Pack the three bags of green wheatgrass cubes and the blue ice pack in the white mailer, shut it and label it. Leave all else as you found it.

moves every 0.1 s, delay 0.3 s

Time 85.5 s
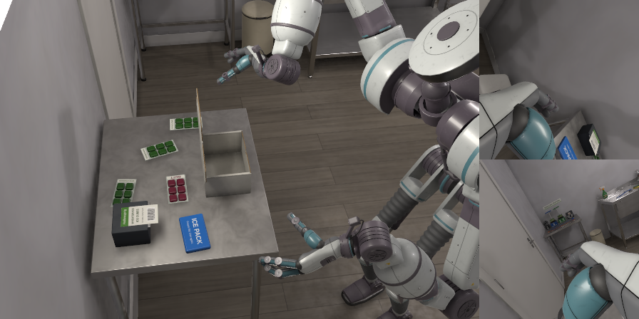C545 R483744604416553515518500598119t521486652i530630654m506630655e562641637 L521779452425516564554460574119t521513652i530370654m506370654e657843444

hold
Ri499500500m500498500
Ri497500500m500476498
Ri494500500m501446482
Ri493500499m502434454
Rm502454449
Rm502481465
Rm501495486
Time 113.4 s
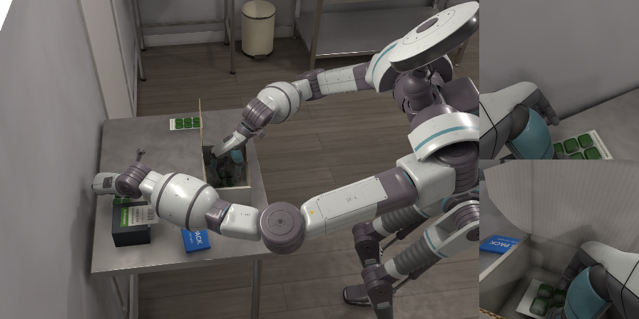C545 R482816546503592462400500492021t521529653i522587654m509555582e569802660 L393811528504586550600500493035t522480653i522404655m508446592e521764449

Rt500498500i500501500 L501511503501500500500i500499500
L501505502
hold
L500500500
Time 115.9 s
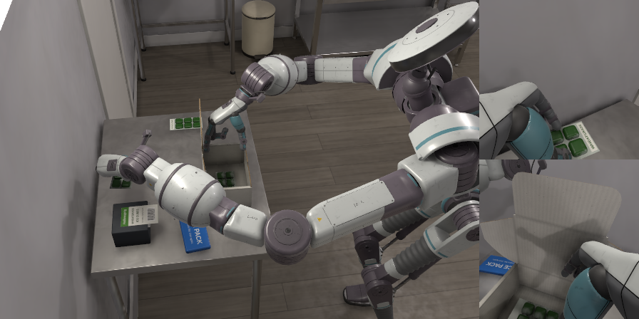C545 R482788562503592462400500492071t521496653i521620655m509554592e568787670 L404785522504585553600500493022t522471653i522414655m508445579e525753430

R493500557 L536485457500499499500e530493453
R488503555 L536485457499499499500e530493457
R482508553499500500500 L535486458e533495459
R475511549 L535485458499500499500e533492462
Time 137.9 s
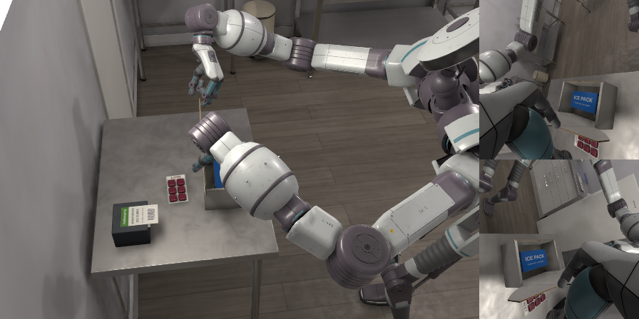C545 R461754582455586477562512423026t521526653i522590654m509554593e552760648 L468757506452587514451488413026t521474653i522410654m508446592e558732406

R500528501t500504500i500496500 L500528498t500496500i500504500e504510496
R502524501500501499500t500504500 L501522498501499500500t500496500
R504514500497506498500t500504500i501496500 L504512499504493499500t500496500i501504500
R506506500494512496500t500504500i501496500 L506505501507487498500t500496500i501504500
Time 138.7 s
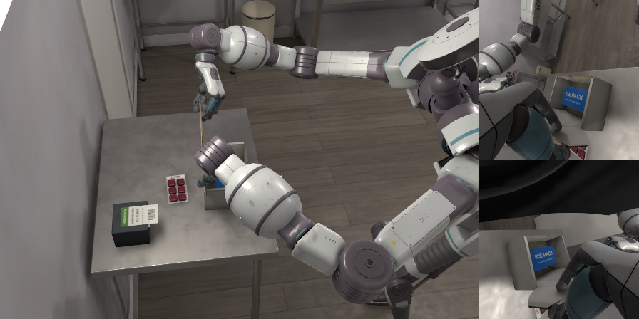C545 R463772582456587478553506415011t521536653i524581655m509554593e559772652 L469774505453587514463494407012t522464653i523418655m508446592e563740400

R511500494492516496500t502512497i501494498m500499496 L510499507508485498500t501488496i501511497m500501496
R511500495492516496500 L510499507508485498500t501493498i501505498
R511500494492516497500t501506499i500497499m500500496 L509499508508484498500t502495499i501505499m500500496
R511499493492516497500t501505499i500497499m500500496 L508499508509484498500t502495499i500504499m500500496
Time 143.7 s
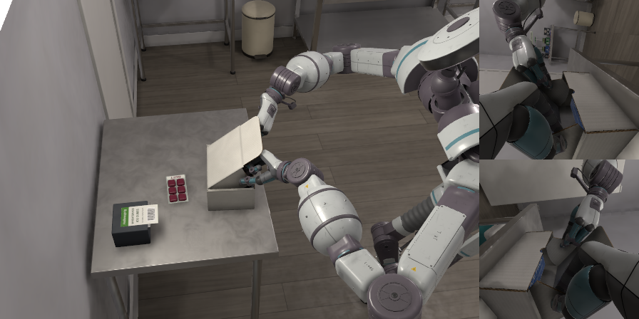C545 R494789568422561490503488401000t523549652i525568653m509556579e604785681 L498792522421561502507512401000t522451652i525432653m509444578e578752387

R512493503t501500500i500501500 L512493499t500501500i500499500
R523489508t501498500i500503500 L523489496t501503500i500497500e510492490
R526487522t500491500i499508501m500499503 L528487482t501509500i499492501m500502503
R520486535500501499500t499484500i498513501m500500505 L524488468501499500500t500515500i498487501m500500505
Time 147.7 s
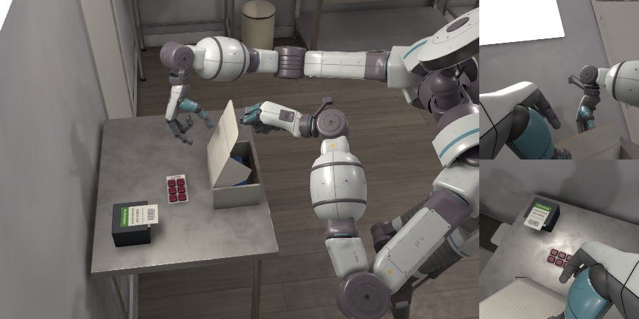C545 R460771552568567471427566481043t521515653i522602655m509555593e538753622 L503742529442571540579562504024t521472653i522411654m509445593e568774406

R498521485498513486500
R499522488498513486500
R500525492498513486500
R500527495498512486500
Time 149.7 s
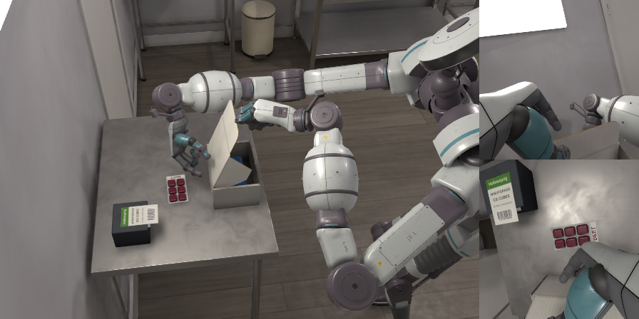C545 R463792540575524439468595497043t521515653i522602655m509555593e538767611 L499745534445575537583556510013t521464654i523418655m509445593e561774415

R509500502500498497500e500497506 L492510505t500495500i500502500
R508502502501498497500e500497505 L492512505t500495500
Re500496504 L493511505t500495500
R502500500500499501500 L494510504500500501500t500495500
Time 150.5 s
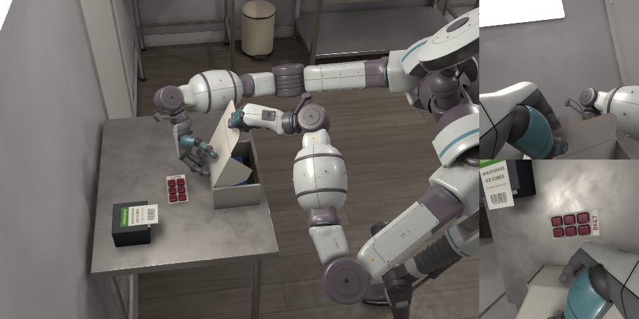C545 R469792541579522443471596497043t521515653i522602655m509555593e539765616 L493753539444575535582557511000t522452654i524425655m509445591e561779419

R502501500499500502500e502500508 L514515502499500513500t501491496i502512496m500500496
R502501500499500502500i500498500 L512516502498500513500t501489496i502510496
R502500500500500503500 L511517502498500513500i501509497m500500496
R502501500500500503500 L511519502498500513500m500500496
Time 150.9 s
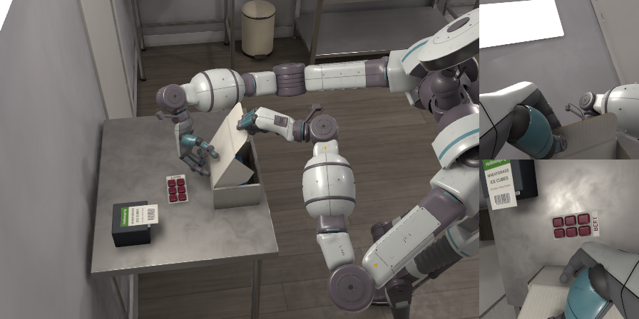C545 R469792541578524443468595496043t521515653i521602655m509555593e540765618 L500757540431564534570571509000t522450653i525431654m509445589e566786416

R502501500499500503500i500498500 L509520501498500513500m500500496
R501501500499500503500 L506521501498500513500t500493498i502511497m500500496e520518493
R501501500499500502500 L504522501498500513500e519516493
R501501499500500502500 L503523500498500513500i502511496m500500497e519515494
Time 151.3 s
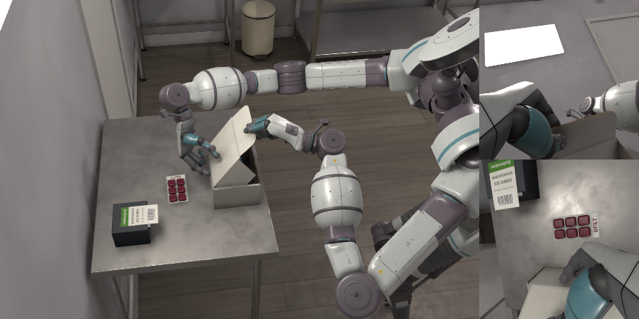C545 R470792541577528443463593496043t521515653i522602655m509555593e541766621 L505762540420550532555583507000t522447652i524429655m509445584e573794415

R502502499500500501500i499496500 L501524500498500513500e519516495
R502502499500500501500 L499524500498500513500t500493498m500500498e517514496
Ri498495500 L497525500498500513500e516512496
R502502500500499500500 L496524499498501513500e514510497
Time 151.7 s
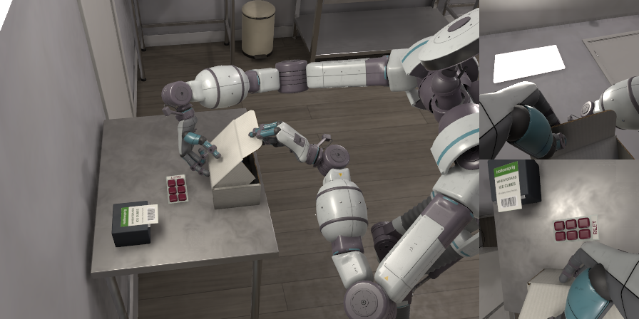C545 R470792541575532442458591495044t521515653i522603655m509555593e542766624 L508767541411534531538593505000t523447652i525429655m509444580e580800413

R503502500499499500500i498495500 L495522499498501512500e511508498
R503502500499500500500 L496519500498500511500e507507499
L497512500
L497507500500500502500
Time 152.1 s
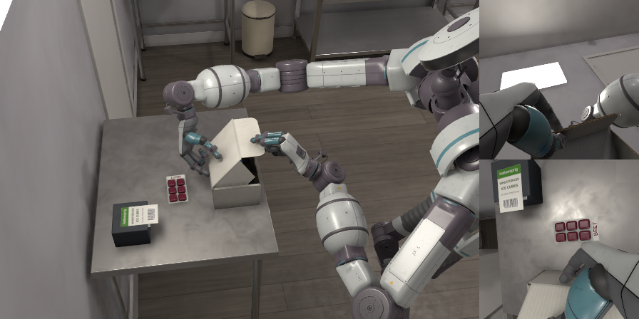C545 R470792541575534442456589495043t521515653i521601655m509555593e542767625 L508775541407518531520598503000t522448652i525428654m509444579e586805411

hold
hold
hold
R503502499500499500500i500496499 L500502500500499496500t501493498i501509498
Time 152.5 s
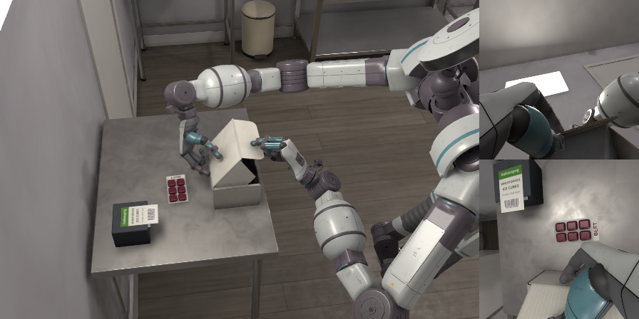C545 R470792541574534442455589494043t521515653i521601655m509555593e543767626 L508777541406511531512599503000t522448653i525428655m509444579e587806411

R504502498500499502500 L502503501500499493500t500498499i500503499
R504501499500500502500 L502507501t500501500i500500499
R504501499500500502500 L500510500500500496500i500500499
R503501500499500503500i500497500 L498512500501500491500
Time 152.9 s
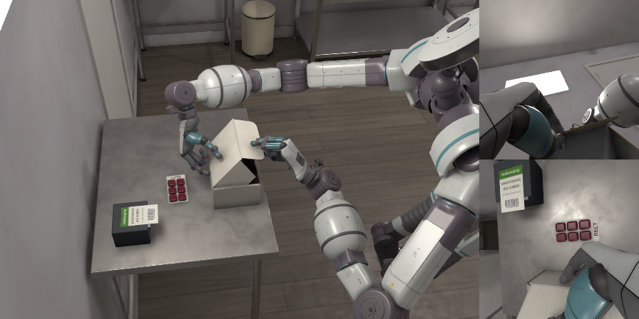C545 R471793541574535442453588494043t521515653i521600654m509555593e543768627 L509777541406515530516599503000t521449653i524427655m509444579e587806412

R503501500499500503500 L497512499502500485500t500501500i500501500e499499501
R502501500499500502500 L497512499502500482500t501502500i500501500e497498501
R502501499500500502500 L495514499502499481500t502507499i500499499m500501503e496497501
R503502499499500505500 L496518499502499480500t502512498i499497498m500500507
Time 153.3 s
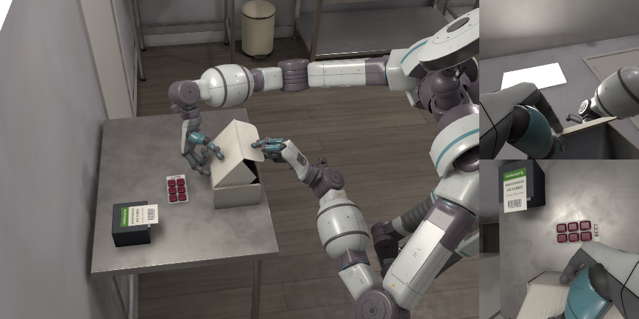C545 R472793541572539442449586494043t521515653i521601654m509555593e545769629 L510781541408525531527596505001t520453654i524420655m509444579e588807412

R504502499498499509500 L497519499502499479500t502510498i499499498m500500507
R504503501498500509500i500498501 L498516499502500480500m500500508
R504501501499500507500 L498510499503500481500t500501500m500501506e491494502
R503501500499500506500 L497508499503500481500t500498501m500501505e488492503
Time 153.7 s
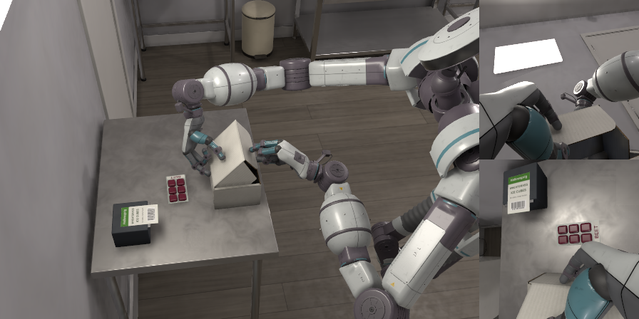C545 R472793541568544442442581493042t522514653i521599654m509555593e547770633 L510788541417546532551586507016t522466652i523414654m509445585e587807413

R503502500499500506500i501500500 L497507500502500483500i499499500e488493503
R503503500499500506500 L500508500501500489500e495497503
R504502500499500507500t498500500i500501500 L502508500m500500501
R504502500499500508500 L503509500i499498501
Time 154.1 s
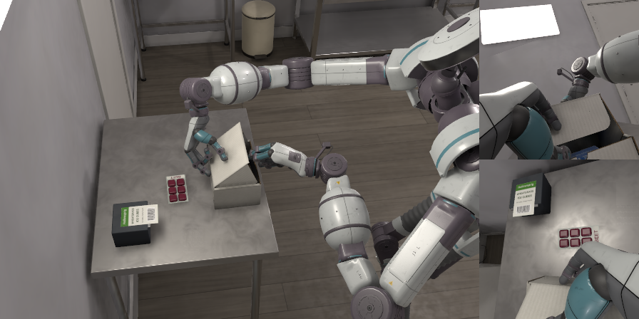C545 R473793541564549441434575492042t522515653i521599655m509555593e550772637 L510792541432564534571570510016t522467653i523416654m509446592e584805413

R504503500499500508500i499501500 L504508500
R503503500498500508500 L504506501i499497501
R504504500498500508500t497500500i500501499 L505506501
R504504500499500509500 L505507501i499496501
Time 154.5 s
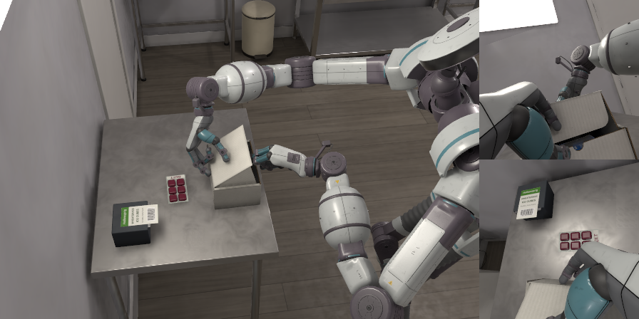C545 R474794541558555440427568491042t523515653i521600655m509555593e553774641 L512796541434567535573567510015t522467653i523416654m509446593e585806414

R505504499499500510500t496500500i500501500 L506507500
R505504499498500512500 L506505500i499496501
R506506500498500513500t496500500 L507503501i499496500e501501500
R506506500498500515500 L512499502e500501501
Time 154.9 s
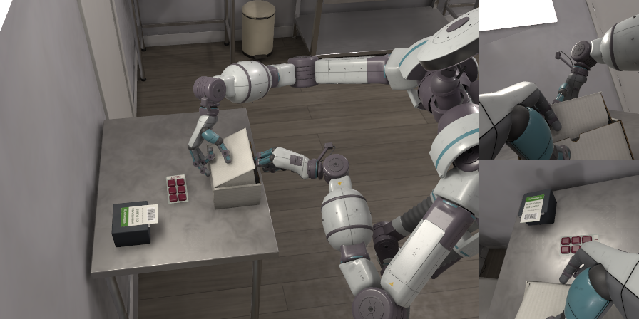C545 R475795542552560439420559490042t523515653i521601654m509555593e556776645 L514799542434567534573567510016t522467653i523416655m509446593e587808414

R506507500497500517500 L516495500i499495500e502502501
R506506501497500518500t496499500e521510520 L515492491i499499500e507498492
R506505501497500517500e521509519 L507490478500499501500i500503500e510490480
R505504500498500513500 L493489464501499501500i500505500e514480467
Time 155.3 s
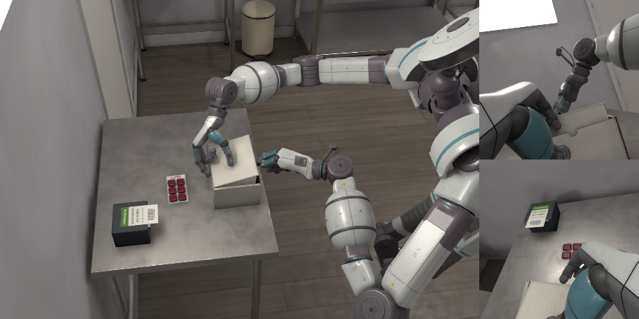C545 R476797541539568438410541488042t521515653i521602655m509555593e563780652 L519799542434567534573567510017t522467653i522412655m509446593e588809414

R503505500498500510500t498499500 L480490455502499501500e517472459
R501504500498500507500 L473490451502498502500i500503500e519467457
R501501500499500505500 L472490451i500502500e520466460
R498488500500500503500 L471491452501499502500e521468464
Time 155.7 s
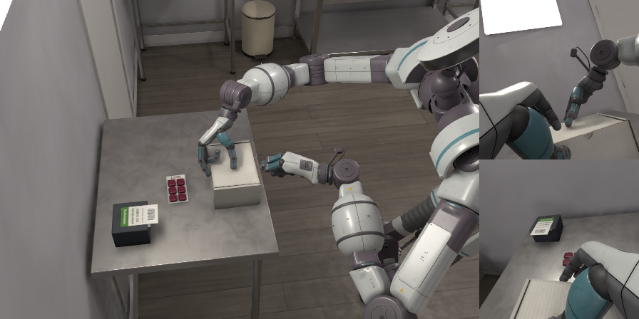C545 R478798542525573436403523488043t520515653i521602655m509555593e569783658 L517795529433566534572568512015t522467653i523416655m509446593e594802402

R493474501500500503500 L469491452502498502500e520470469
R484465509502502508500t501500500 L465493457502498502500e514475477
R477469518503504513500t502500500 L460494463502498502500e507481485
R473476525504505516500 L453497472e498490495
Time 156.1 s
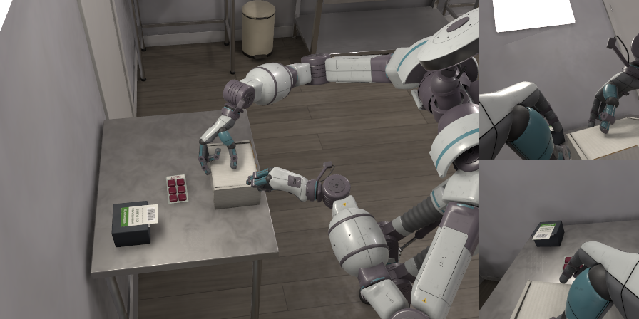C545 R477793542522573435402518487043t519514653i521602655m509555593e569781658 L504791509430563534570569515015t522467653i523418655m509446593e602788386

R472481526504505517500 L448499479501498502500e490497503
R476487523504504516500t501500500 L446502486502498502500e483503511
R481491517503503513500 L445503490502498502500e479506515
R489495509501502507500 L445503492502499502500e477507518
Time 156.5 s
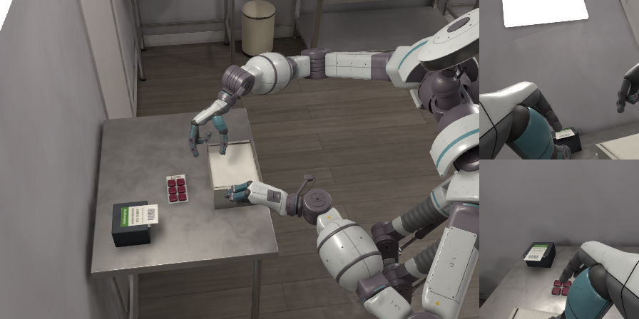C545 R466782551502579439400497494043t521514653i521602655m509555593e570777662 L485789497428561534569571518015t522466653i523418655m509446593e602783383

L445503493501499502500e476508520
L444504493501498502500e475508521
L445503492501498502500e475507523
R500500501 L452503493501498502500e478506521
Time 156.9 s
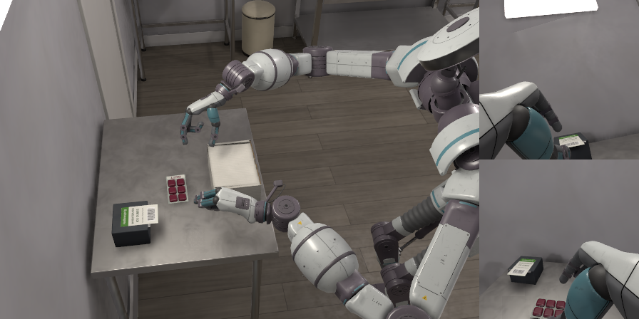C545 R460780556491581442401486497043t521514653i521602655m509555593e571777663 L462790493426558535567572521015t522467653i523418655m509446593e593785390

L462502495501498502500e482505518
L479502498501499501500
L493501501
hold
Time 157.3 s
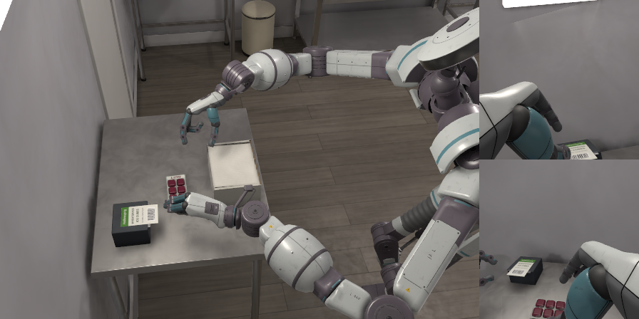C545 R460780556490581442401486497043t521514653i521602655m509555593e571776663 L442791490424556534564573523015t522466653i523418655m509446593e584787398

L501500501
L499502501t499499500i500502500
L495511506t500498500i501503500
L491522511t500494499i501506499m500500498
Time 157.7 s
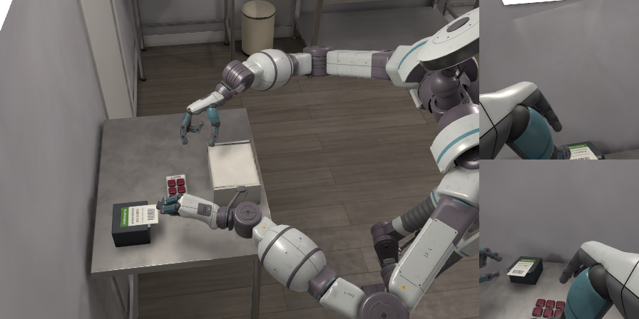C545 R460780556490581441401486497043t521514653i521602655m509555593e571776663 L440791490424556534564573524015t522466653i523418655m509446593e583787399

L488528515t499500500i500501500m499500500e492517520
L486527514499499500500t499500500e491516521
L485521512m500500501e491513520
L486517509e492510517
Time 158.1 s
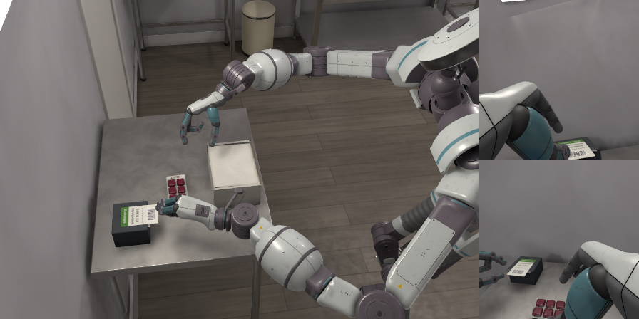C545 R460780556490581442401486497043t521514653i521602655m509555593e571777663 L437799494424556534564573524009t522463653i524422655m509446592e581792404

L487512506i500499500e493507514
L489510506e494505513
L493505503e496503508
Le498501503
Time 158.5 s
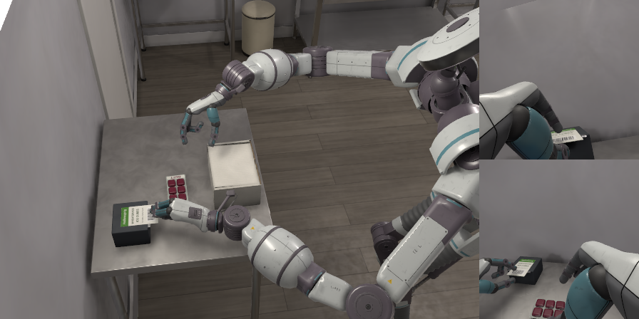C545 R460780556491581442401486497043t521514653i521602655m509555593e571777663 L431806498424556533564573523011t521464653i523420655m509446593e577796412

L500501500
hold
Lt500499500i500502500
Lt500495500i500505500
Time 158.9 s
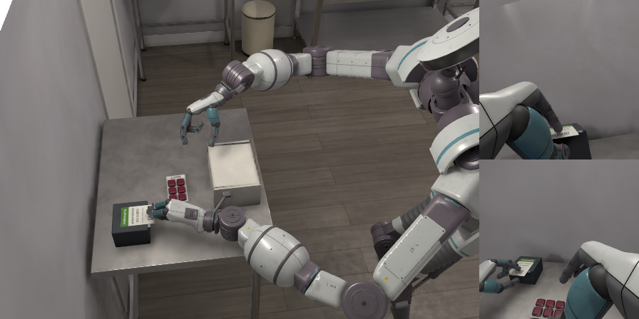C545 R460780556491581441401486497043t521514653i521602655m509555593e571777663 L429807499424556533564573524011t521464653i523420655m509446593e576797414

L500499500i500505500
L500498500t500496500i500505500
Lt500496500i500505500
L500498500t500496500i501506500
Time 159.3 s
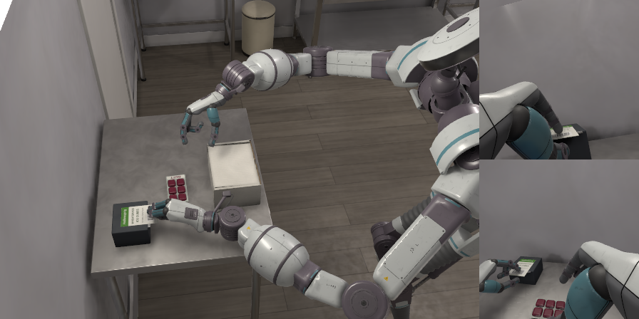C545 R460780556491581441401486497043t521514653i521602655m509555593e571777663 L429807499424556533564573524005t521460653i524424655m509446593e576797414

Lt500496500i501506500
L500498500t500496500i501506500
Lt500498500i500501500
L500498500t501497499i501505498
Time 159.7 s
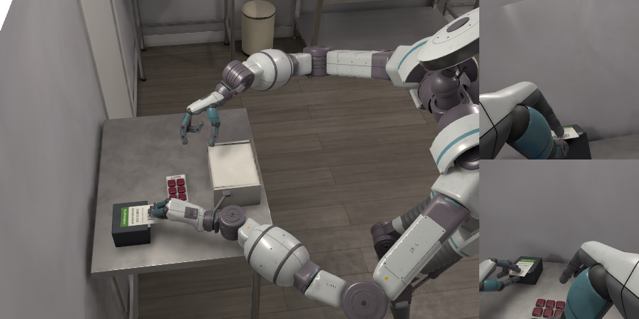C545 R460780556491581441401486497043t521514653i521602655m509555593e571777663 L429806499424556533564573524000t521456653i524430655m509446593e576797414

L500497500t501493497i501509496m500500496
L500488500t501489496i502512495
L502478500m500500496e496487492
L508467501m500500496e497481487
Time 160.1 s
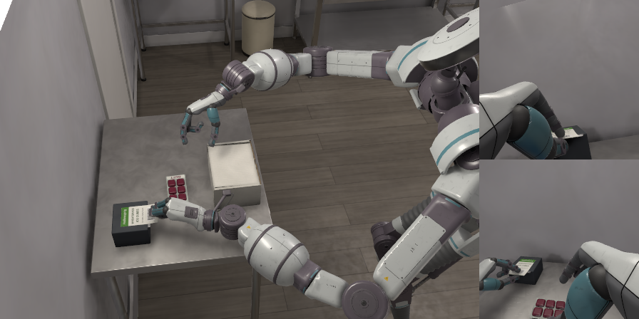C545 R460780556491581441401486497043t521514653i521602655m509555593e571777663 L429805499424556533564573524000t522454653i525433655m509446592e576796413

L516462504t501495499i501506499m500500496e499480485
L524465512t500499500i500502500m500500496e501486487
L532476522500500500500i500501500m500500496e502494492
L538486530m500500496e503502497
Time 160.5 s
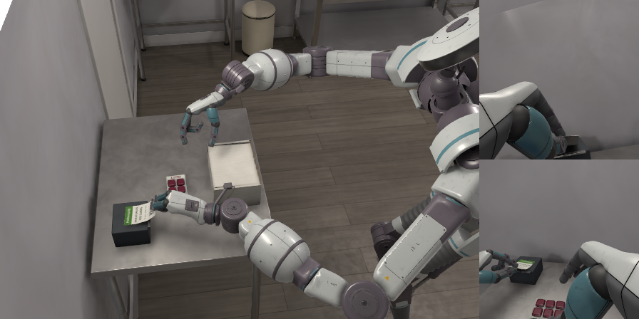C545 R460780556491580441401486497043t521514653i521602655m509555593e571776663 L432794499424556533564573524000t522451652i525436654m509446586e575790409

L540490534t501497499i501503499m500499497e503506502
L541494535t501496498i501505498m500499498e502509506
L541493535t501494498i501506498m500499498e501510508
L542495535t501493498i501506498e500511510
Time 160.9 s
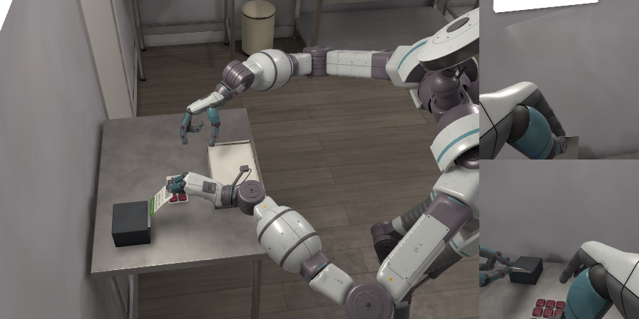C545 R460780556491581441401486497043t521514653i521602655m509555593e571777663 L447786510424556533564573524000t521452652i525435654m509445581e576790407

L542494536t501492498i501507498e498512513
L542494536i501507497e497513515
L541494535500500500500t501492498i501508497e496514518
L541494535t501491497e495514521
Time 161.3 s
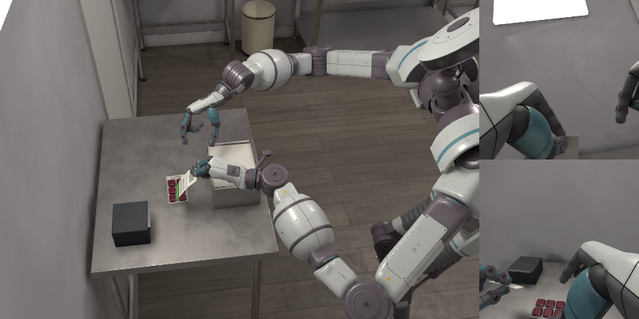C545 R460780556491581441401486497043t521514653i521602655m509555593e571776663 L465783524424556533564573524000t522452652i525436654m509444579e576794411

L541494535e494514524
L541496535e494515526
L538499532t502492498e495516526
L529511523500499500500e502516519
